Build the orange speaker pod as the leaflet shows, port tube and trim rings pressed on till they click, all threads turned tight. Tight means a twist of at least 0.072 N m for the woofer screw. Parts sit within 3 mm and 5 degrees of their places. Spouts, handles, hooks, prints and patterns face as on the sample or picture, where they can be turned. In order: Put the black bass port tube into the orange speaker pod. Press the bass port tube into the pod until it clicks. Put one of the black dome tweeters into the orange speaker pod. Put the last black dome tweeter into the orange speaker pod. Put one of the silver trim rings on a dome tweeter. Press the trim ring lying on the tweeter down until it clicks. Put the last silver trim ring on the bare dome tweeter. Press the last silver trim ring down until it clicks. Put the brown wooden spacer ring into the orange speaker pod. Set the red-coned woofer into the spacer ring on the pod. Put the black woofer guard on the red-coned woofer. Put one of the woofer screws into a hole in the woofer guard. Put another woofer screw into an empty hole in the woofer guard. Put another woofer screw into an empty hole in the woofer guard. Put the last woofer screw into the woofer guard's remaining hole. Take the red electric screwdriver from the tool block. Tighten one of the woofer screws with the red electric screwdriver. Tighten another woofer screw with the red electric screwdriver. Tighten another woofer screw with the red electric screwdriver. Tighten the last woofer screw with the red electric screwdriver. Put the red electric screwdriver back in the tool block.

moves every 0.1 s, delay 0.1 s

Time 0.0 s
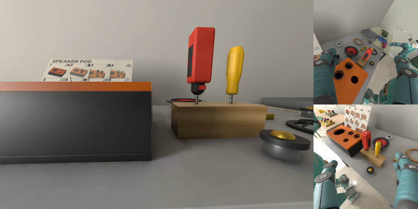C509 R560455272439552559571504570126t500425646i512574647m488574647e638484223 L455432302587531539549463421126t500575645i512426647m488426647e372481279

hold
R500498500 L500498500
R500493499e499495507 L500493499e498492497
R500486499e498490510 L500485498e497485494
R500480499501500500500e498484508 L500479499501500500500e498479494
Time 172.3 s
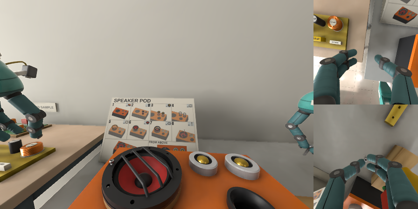C509 R600536314501599513547511412002t500490645i512511646m488509645e630471237 L425522304496595530600505499040t500529646i512472647m488472647e366461244

R449489505503496500500
R448489502502496500500
R449489499501497500500
R449489497501497500500
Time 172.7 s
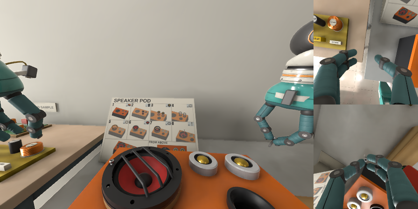C509 R578531316501598518551515415002t500490645i512511646m488509645e625471246 L425522304496595530600505499040t500529646i512472647m488472647e366461244

R449489494501497500500e482496524
R450489491500496500500
R450489487499496500500
R450488485499497500500
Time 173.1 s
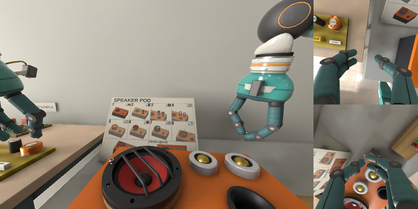C509 R556526313501598519555515418002t500490645i512511646m488509645e617470256 L425522304496595530600505499040t500529646i512472647m488472647e366460244

R452489482498497500500
R453489480497496500500
R454489478497496500500
R455489476497497500500
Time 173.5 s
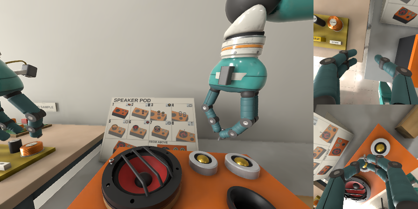C509 R535521305500599516560513421002t500490645i512511646m488509645e606469267 L425522304496595530600505499040t500529646i512472647m488472647e366460244

R456489474496497500500
R456489473496497500500
R456490473496497500500
R456490473496497500500
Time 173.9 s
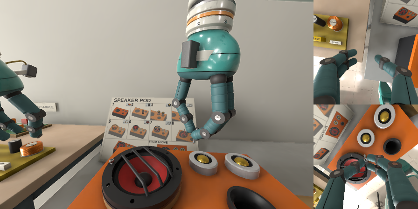C509 R516516294500599511563509423002t500490645i512511646m488509645e592467275 L425522304496595530600505499040t500529646i512472647m488472647e366460244

R457490474496497500500
R458493474496497500500
R465502478496497500500
R474512484496497500500
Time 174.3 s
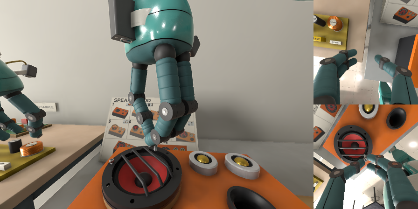C509 R497513282500600506567504426002t500490645i512511646m488509645e574464281 L425522304496595530600505499040t500529646i512472647m488472647e366460244

R484521491496498501500
R491525496497498501500
R497523498
R499518499499499500500
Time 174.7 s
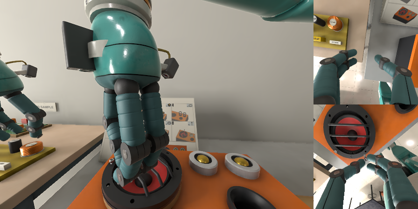C509 R491522278500600501569501428002t500490645i512511646m488509645e566469282 L425522304496595530600505499040t500529646i512472647m488472647e366460244

R500511500
hold
hold
hold
R500501500499500498500
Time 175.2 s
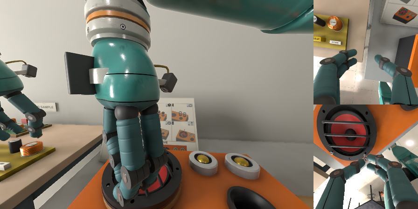C509 R491525278500600500569500428002t500490645i512511646m488509645e566472283 L425521304496595530600505499040t500529646i512472647m488472647e366460244

R500502501498500496500
R499503501497500494500
R498504501497500494500
R499503501497500495500
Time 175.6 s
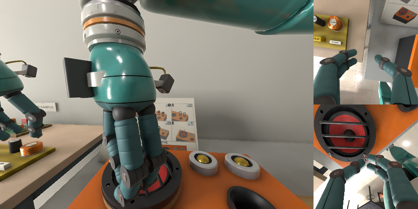C509 R491526278505600497569495428002t500490645i512511646m488509645e563472283 L425522304496595530600505499040t500529646i512472647m488472647e366460244

R499502501498500496500
R500501501
hold
hold
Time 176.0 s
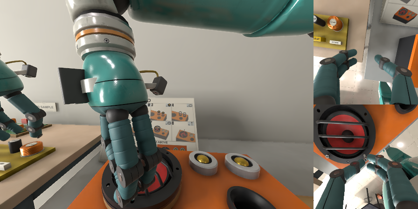C509 R491527279511599494569488428002t500490645i512511646m488509645e559471283 L425522304496595530600505499040t500529646i512472647m488472647e366460244

R500501500499500500500
R499501500498500499500
R499502500
R500503500
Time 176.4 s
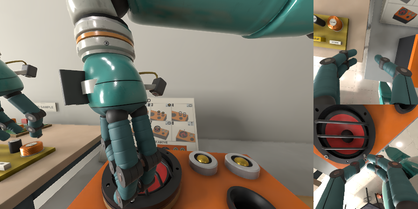C509 R491528279512599493569487429002t500490645i512511646m488509645e559472283 L425522304496595530600505499040t500529646i512472647m488472647e366460244

hold
hold
hold
R499502500
R499504500500500501500
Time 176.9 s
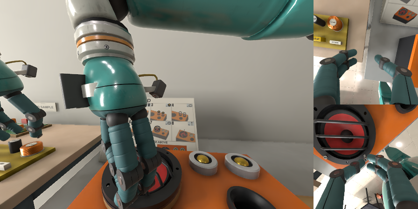C509 R491528279512599493569487429002t500490645i512511646m488509645e559472283 L425522304496595530600505499040t500529646i512472647m488472647e366460244

R499505500
R500504501
hold
R500501500
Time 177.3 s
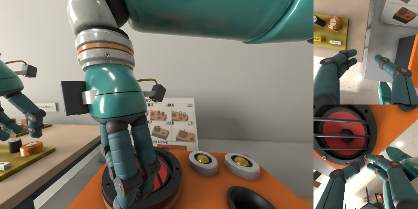C509 R490530279511599493569487429002t500490645i512511646m488509645e559473283 L425522304496595530600505499040t500529646i512472647m488472647e366460244

hold
hold
hold
R500501500
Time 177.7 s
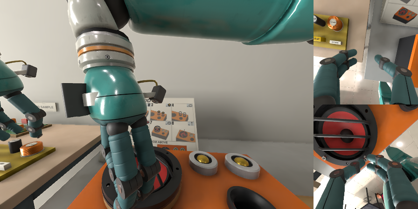C509 R490530279511599493569487429002t500490645i512511646m488509645e559474283 L425522304496595530600505499040t500529646i512472647m488472647e366460244

R501502500
R501503500
hold
hold
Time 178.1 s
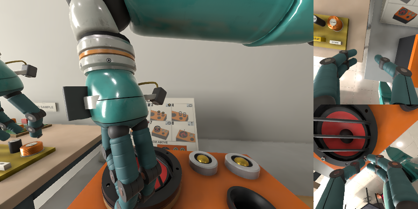C509 R491531279511599493569487429002t500490645i512511646m488509645e559474283 L425522304496595530600505499040t500529646i512472647m488472647e366460244

hold
R499502500
R499504500499500499500t500501500
R499504500t500501500i500499500
Rt500499500i500501500m500501500
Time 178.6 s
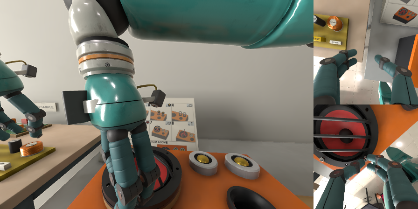C509 R490532279512599492569486429003t500490645i512511646m488509645e559475283 L425522304496595530600505499040t500529646i512472647m488472647e366460244

Rt500497500i500502500m500503500
Rt500496500i500504500m500504500
Rt500495500i500504500
Ri500503500
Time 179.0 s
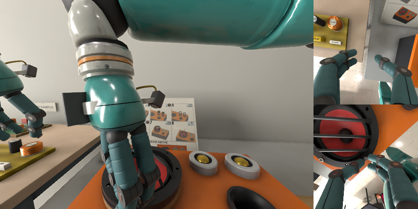C509 R490532279512599492569486429007t500488644i512513646m488512645e558475283 L425522304496595530600505499040t500529646i512472647m488472647e366460244

Ri500501500
R500498500t500497501
R500490500502501501500t500497501
R501479500503501501500
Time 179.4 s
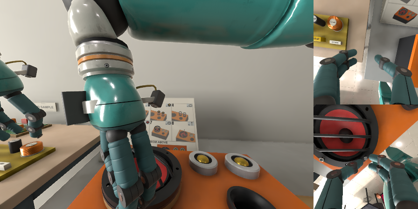C509 R490532279512599492569486428012t500485645i512515647m488513645e558475283 L425522304496595530600505499040t500529646i512472647m488472647e366460244

R502467500504501501500m500502501
R504460501505502501500i500501500
R514463507507502502500m500502501
R526472515507503502500e529471494
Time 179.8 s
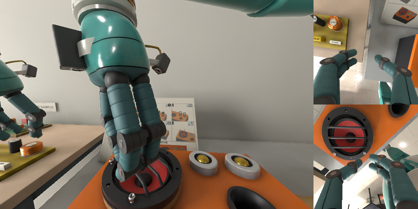C509 R492517280509600499567493426014t500484645i512516647m488515646e560466283 L425521304496595530600505499040t500529646i512472647m488472647e366460244

R536489522507503502500e540476491
R543503525506502501500t500499500m500501500e545492489
R546512526506502501500e546505489
R545514527506502501500
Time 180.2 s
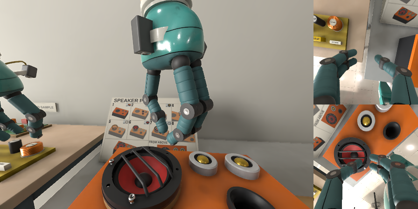C509 R508514289507599509564502423015t500483645i512516647m488515646e576459279 L425522304496595530600505499040t500529646i512472647m488472647e366461244

R544514527506502501500
R545512527506502502500
R546513526506502502500
R546514525505502501500
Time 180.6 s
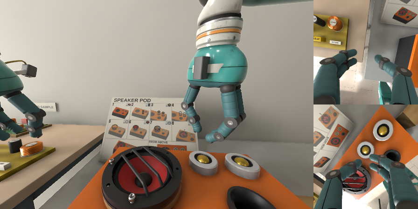C509 R528520301505598517562511422016t500483645i512516647m488516646e595462273 L425521304496595530600505499040t500529646i512472647m488472647e366460244

R547514524505502501500e533513477
R548514522504502501500
R549514518504503501500
R549514516503503501500
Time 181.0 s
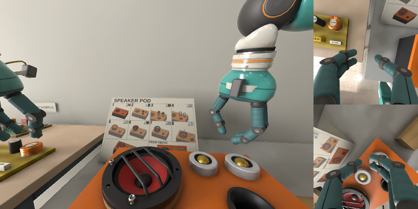C509 R548526311503597523559517421016t500483645i512516647m488516646e610467263 L425522304496595530600505499040t500529646i512472647m488472647e366461244

R550514513502503501500
R551514511501503501500
R551514508500503501500
R552514505499503501500
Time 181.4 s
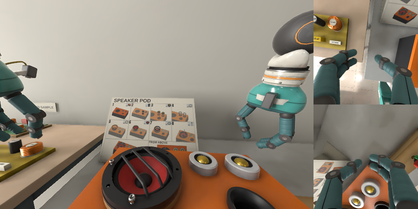C509 R570533317503597525555519419016t500483645i512516647m488516646e621470251 L425522304496595530600505499040t500529646i512472647m488472647e366461244

R552514502498503501500
R552514500498503501500e513497479
R552513497497503501500
R552513495496503500500
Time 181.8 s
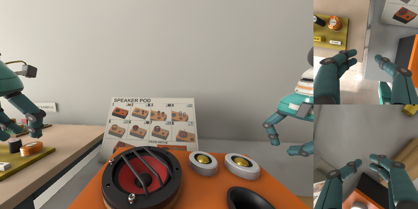C509 R593539317502598522551518416016t500483645i512516647m488516646e628470241 L425522304496595530600505499040t500529646i512472647m488472647e366461244

R552512493495503500500
R552514491494503501500
R552514490494503501500
R551513490495503500500
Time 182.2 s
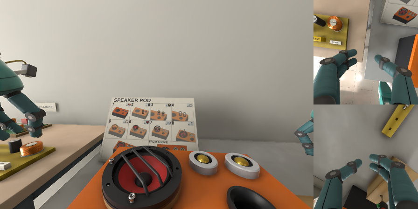C509 R616544313501599514547511412016t500483645i512516647m488516646e632470235 L425521304496595530600505499040t500529646i512472647m488472647e366460244

R551513490495503500500
R552513489494503500500
R549513490494503500500
R544512491495503500500
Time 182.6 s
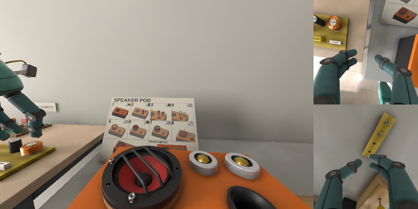C509 R638550308501600505543504410016t500483645i512516647m488516646e632473233 L425521304496595530600505499040t500529646i512472647m488472647e366460244

R533509493496502500500
R522505496498501500500
R511503498
hold
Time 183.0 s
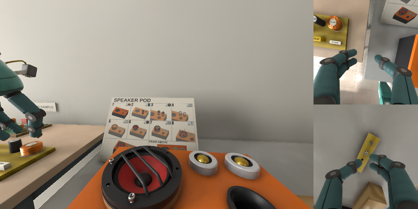C509 R651553306500600500541500409016t500483645i512516647m488516646e631476235 L425521304496595530600505499040t500529646i512472647m488472647e366460244

hold
hold
R499506501
R499512502
R500514501
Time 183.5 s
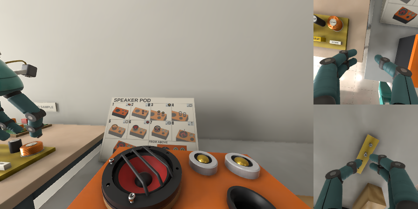C509 R651554306500600500541500409016t500483645i512516647m488516646e631477236 L425521304496595530600505499040t500529646i512472647m488472647e366460244

R500512501
R500511500
R500509500
R500505500
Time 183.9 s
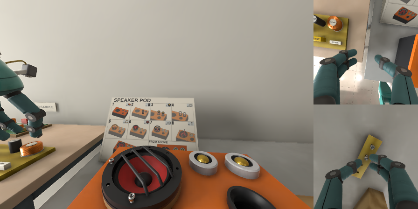C509 R651560306500600500541500409016t500483645i512516647m488516646e630480237 L425521304496595530600505499040t500529646i512472647m488472647e366460244

hold
hold
Rt500504500i500495500m500495500
hold
Rt500504500i500495500
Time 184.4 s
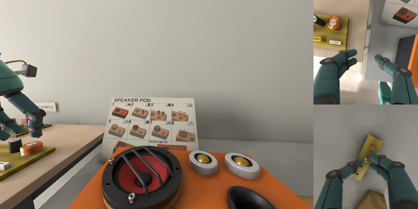C509 R651561306500600500541500409013t500484645i512515647m488514647e630481237 L425521304496595530600505499040t500529646i512472647m488472647e366460244

Rt500501500i500499500m500499500
Rt500502499i500498499m500498499
Rt500502500i500499500m500499500
Ri500498500
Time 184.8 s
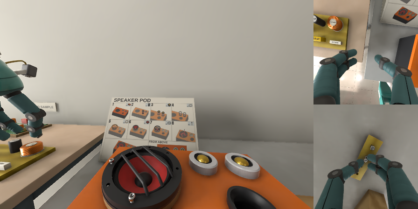C509 R651561306500600500541500409006t500487645i512511646m488511646e630481237 L425521304496595530600505499040t500529646i512472647m488472647e366460244

Ri500499500m500499500
Ri500498500
Rt500501499m500498499
hold
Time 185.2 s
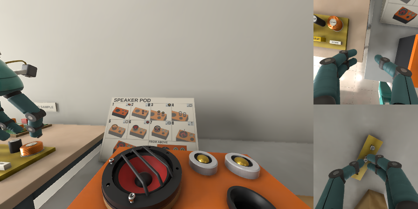C509 R651561306500600500541500409005t500488645i512510647m488510646e630481237 L425521304496595530600505499040t500529646i512472647m488472647e366460244

Ri500498499
Rt500501500m500499500
hold
R500498500
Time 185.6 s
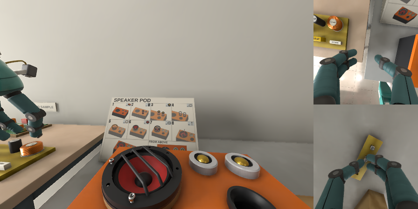C509 R651561306500600500541500409003t500489645i512510646m488509646e630480237 L425521304496595530600505499040t500529646i512472647m488472647e366460244

R500496500
R500495500
hold
hold
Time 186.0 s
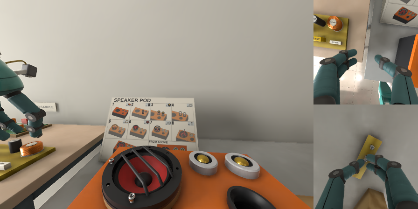C509 R651560306500600500541500409003t500489645i512510646m488508646e631480237 L425521304496595530600505499040t500529646i512472647m488472647e366460244

hold
R499490500
R498480500
R492474502500499500500
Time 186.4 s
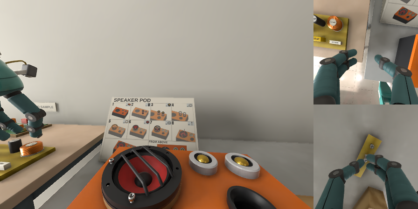C509 R651557306500600500541500409003t500489645i512510646m488508646e631479237 L425521304496595530600505499040t500529646i512472647m488472647e366460244

R484475503501497500500
R470479507502495499500e501482495
R458485509503493499500e501486497
R451488511504491499500
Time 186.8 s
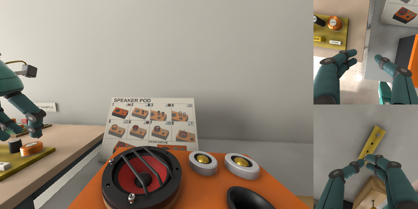C509 R641547308501600503546502411003t500489645i512510646m488508646e632473234 L425521304496595530600505499040t500529646i512472647m488472647e366460244

R450492511504491499500
R450489512504491499500
R449491511504491499500
R449492510504491499500
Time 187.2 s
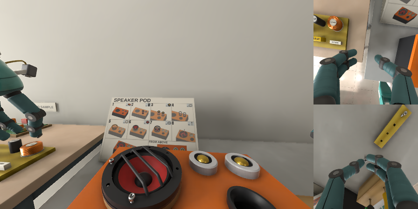C509 R620543313503600509557506418003t500489645i512510646m488508646e631470235 L425521304496595530600505499040t500529646i512472647m488472647e366460244

R450490510504491499500
R450490510503491499500
R449491509503491499500
R449492507502491499500e487498521
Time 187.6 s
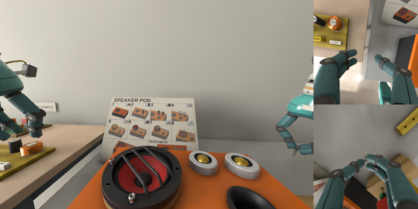C509 R598539318503599515568509427003t500489645i512510646m488508646e628470241 L425521304496595530600505499040t500529646i512472647m488472647e366460244

R448491505501491499500
R449490504501491500500
R449491502500491500500
R449491501499491499500
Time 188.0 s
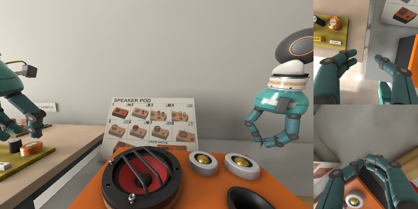C509 R576535320502598518577510437003t500489645i512510646m488508646e622470250 L425522304496595530600505499040t500529646i512472647m488472647e366461244

R448490500499491499500
R449490498499491500500
R450491497498491500500
R449491496497491500500
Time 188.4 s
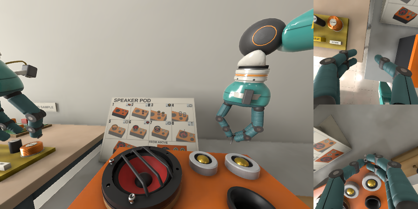C509 R553530320501599516585508448003t500489645i512510646m488508646e612470261 L425522304496595530600505499040t500529646i512472647m488472647e366461244

R448491495496491500500
R449490494496491500500
R450490492496491500500
R449490492496491500500
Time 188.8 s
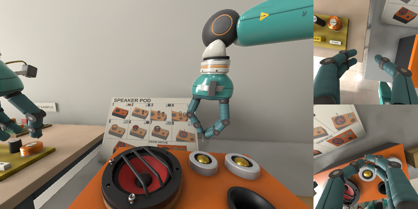C509 R531526317499599511592505460003t500489645i512510646m488508646e598470272 L425522304496595530600505499040t500529646i512472647m488472647e366461244

R449491492495491499500e457492517
R449491492495491499500
R451491493496492500500
R455496493496493500500
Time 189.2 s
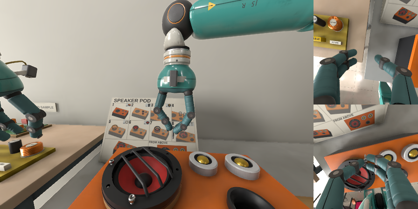C509 R509523314500600504596501473003t500489645i512510646m488508646e579467279 L425522304496595530600505499040t500529646i512472647m488472647e366461244

R463500495497493500500
R478508496
R491512498
R499510500
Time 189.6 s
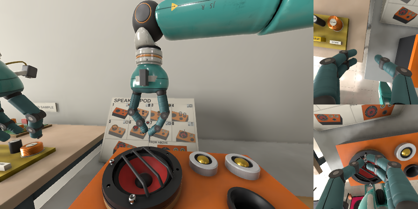C509 R495524311500600500598500480003t500489645i512510646m488508646e565467282 L425522304496595530600505499040t500529646i512472647m488472647e366461244

hold
R500500500500499500500
hold
hold
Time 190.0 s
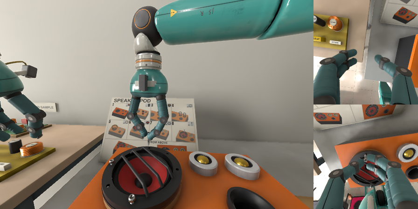C509 R495526311500600500598500481003t500489645i512510646m488508646e564469282 L425522304496595530600505499040t500529646i512472647m488472647e366461244

R500502500501500499500
R501504499502500498500
R501504498503500498500
R501503498503500499500
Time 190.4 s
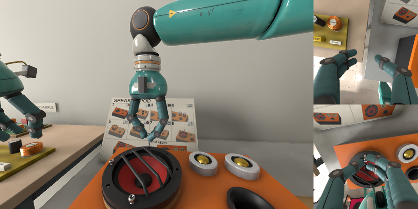C509 R495527311502600502598499481003t500489645i512510646m488508646e564469282 L425522304496595530600505499040t500529646i512472647m488472647e366461244

R501502499
hold
hold
hold
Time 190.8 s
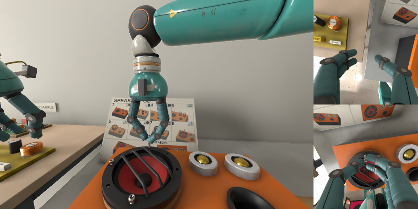C509 R496527311502600504598499481003t500489645i512510646m488508646e565469282 L425522304496595530600505499040t500529646i512472647m488472647e366461244

R500500500501500500500
R500501500
R500502500501500500500
R500503500
hold
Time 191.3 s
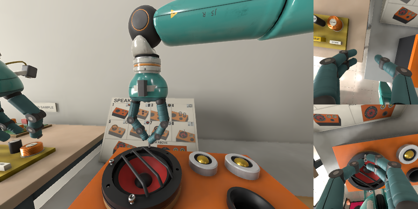C509 R496528311502600505598499481003t500489645i512510646m488508646e565469282 L425522304496595530600505499040t500529646i512472647m488472647e366461244

hold
hold
R500502499
R500505499
R500506500
